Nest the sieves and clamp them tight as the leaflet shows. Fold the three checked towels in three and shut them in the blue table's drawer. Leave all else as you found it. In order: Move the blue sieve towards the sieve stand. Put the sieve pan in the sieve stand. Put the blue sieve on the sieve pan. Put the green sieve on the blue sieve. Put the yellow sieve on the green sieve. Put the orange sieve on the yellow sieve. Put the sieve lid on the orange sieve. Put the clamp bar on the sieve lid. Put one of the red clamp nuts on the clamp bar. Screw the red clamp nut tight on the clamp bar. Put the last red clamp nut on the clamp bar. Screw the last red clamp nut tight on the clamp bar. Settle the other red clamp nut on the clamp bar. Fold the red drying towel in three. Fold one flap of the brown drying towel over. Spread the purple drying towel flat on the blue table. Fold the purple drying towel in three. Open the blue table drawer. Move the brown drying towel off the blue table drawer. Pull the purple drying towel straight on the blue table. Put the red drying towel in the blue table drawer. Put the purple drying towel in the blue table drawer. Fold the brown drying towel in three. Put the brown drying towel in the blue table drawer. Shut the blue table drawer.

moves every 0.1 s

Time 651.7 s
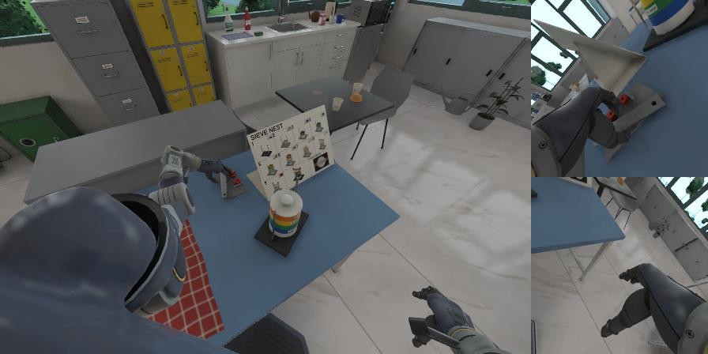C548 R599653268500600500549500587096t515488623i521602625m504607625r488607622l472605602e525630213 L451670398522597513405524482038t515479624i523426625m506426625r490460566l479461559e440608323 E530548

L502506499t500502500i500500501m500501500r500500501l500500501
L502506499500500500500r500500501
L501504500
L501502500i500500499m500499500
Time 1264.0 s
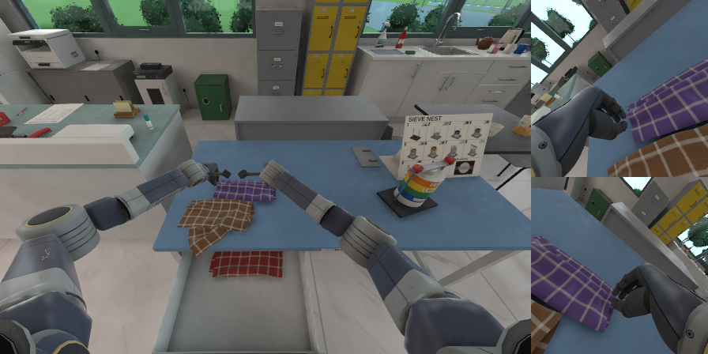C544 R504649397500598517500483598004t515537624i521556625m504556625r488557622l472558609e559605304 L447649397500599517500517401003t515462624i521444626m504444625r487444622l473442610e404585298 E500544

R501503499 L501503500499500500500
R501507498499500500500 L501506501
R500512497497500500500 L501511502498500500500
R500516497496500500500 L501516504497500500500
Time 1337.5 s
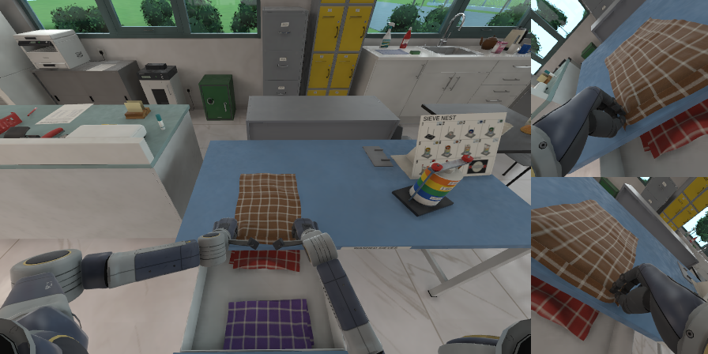C544 R531666341500599511500489599000t516552620i528554625m505557626r488550622l472553609e557637238 L471666341500599511501511401000t517452621i521441626m503449623r487451622l473449610e399601283 E500544

hold
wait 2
L500501499
R500501499499500500500i492483492 Lt503473484
Rt502515492i492487494m500490496r500502500l500501500 L500501499499500500500t502481490i499520492m501503499r500498500l500498500
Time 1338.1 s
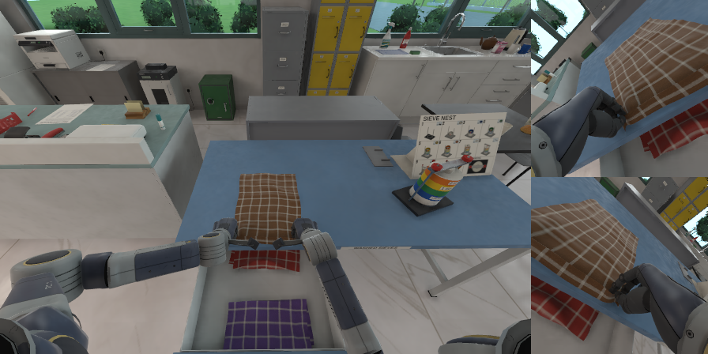C544 R531666341500599510500490599000t516552620i529553625m505557626r488550622l472553609e557637238 L471666341500599511501511401000t517452621i521441626m503449623r487451622l473449610e398601283 E500544

R500500499499500500500t500497501i492496498m500497498r500507500l500506500 Lt499499499i499509497m501497501r500493500l499493500
R501500499499500500500t499484504i492505500m500501499r500508500l501506500 L500501500499500500500t498513503i499501499m500492502r501492500l500492500
R501501500498500500500t501481505i496504500m500501499r500507500l501506500 L500501500498500500500t497514504m500492502r500493500
Rt502477505i497506500m500504499r500507500l500507500 Lt497518503i499497498m500489501r500493500l500494500
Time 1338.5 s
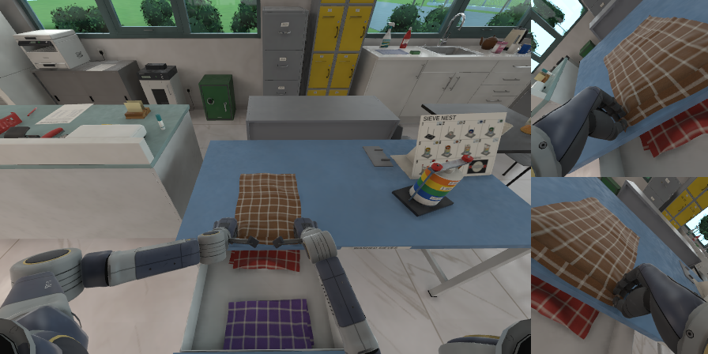C544 R531667341500600508500492600005t514539623i521559625m504559625r488559622l473560609e555637238 L471666341500600508501508400004t516461624i521442626m504442625r488442622l473441610e399600284 E500544

R500500499499500500500t502483503m500505500 L501500499499500501500t498514502i500497500m500495501r500496500l500495500
R500501499499500500500t501483502i500505500m500505500r500505500l500506500 L501501498499500501500t498516501i500494500m500495500r500494500l500493500
Rt501485501m500504500r500504500l500504500 L500501499499500500500t499514501
R501502499499500500500t501486500i501503500m500503500r500504500l500504500 Lt500514500i500495500m500497500r500495500l500495500
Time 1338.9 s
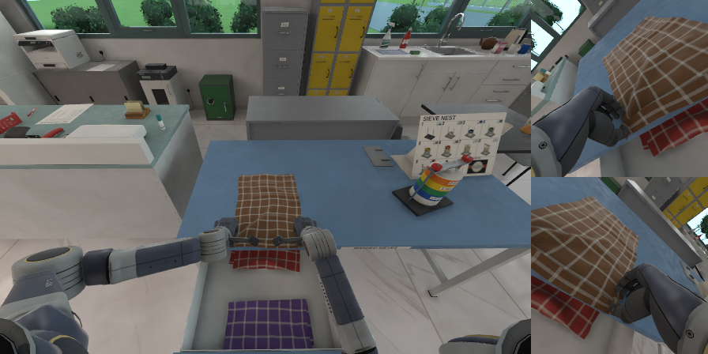C544 R531666342500600507500493600023t515526624i521564625m504564625r488565622l473567609e553637239 L471666341500600507501507400022t514473624i521436625m504436625r487436622l473434610e399600285 E500544

Rt501487500i500504500m500504500r500505500l500505500 L500502499499500500500t500512500i500495500m500496500r500496500l500496500
R501502499499500500500t500491500 Lt501510500m500496500r500496500l500496500e500497503
Rt500494499i500504500m500504500r500504500l500504500 L500501499t501508500i500496500m500495500r500496500l500495500
R500498500t499499499 L500498499t501504500m500497500
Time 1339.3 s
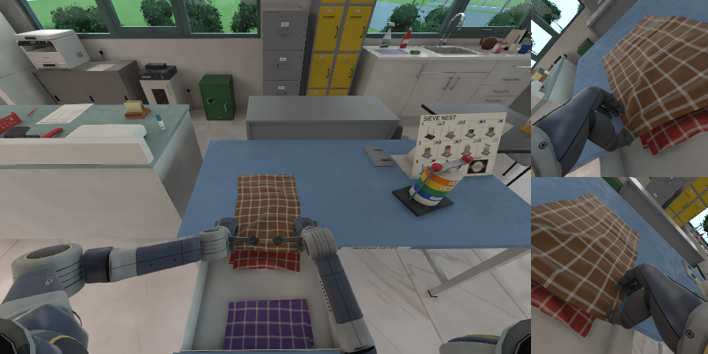C544 R531667341500600505500495600041t516513624i521569625m504569625r488570622l473572609e552637239 L471666341500600506501506400040t515486624i521431625m504430625r487430622l473428610e399599285 E500544

R500496499500500500500t499505500i500504500m500505500r500503500l500504500 L500496499500500500500i500496500m500496500r500496500l500496500
R500491499t499507500 L500492500t500497500m500498500
R501488500i500503500m500503500r500503500l500503500 L500488500t500495500i500497500m500497500r500497500l500498500
R501486501t500502500 L501486500t500495500
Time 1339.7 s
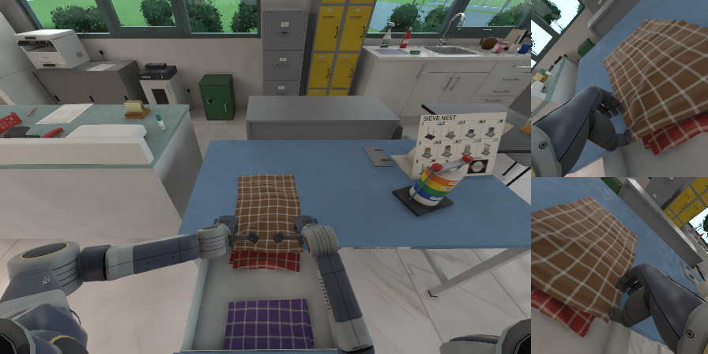C544 R532663341500600505500495600039t515519624i521573625m504574625r487574622l473576610e550637240 L471663341500600506500506400042t515483624i521427625m504427625r487426622l473424610e398598286 E500544

R500487501r500502500 L501486501l500499500
R500489500i500501500 L500489501
R501493499 L500493500
R500497499
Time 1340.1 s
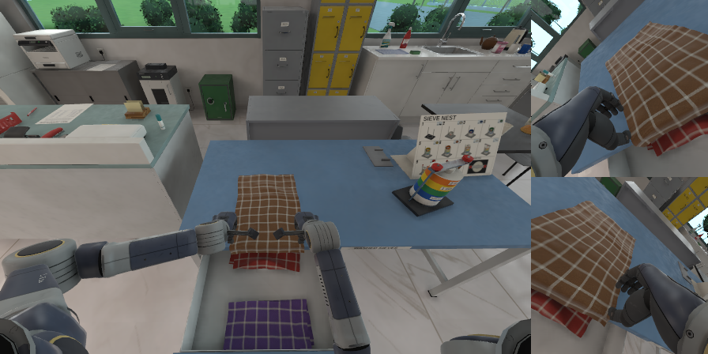C544 R532659342500600505500495600040t515519624i521574625m504574625r487575622l473576610e547637241 L471659342500600506501506400040t515481624i521426625m504426625r487426622l473424610e398596286 E500544

hold
hold
hold
hold
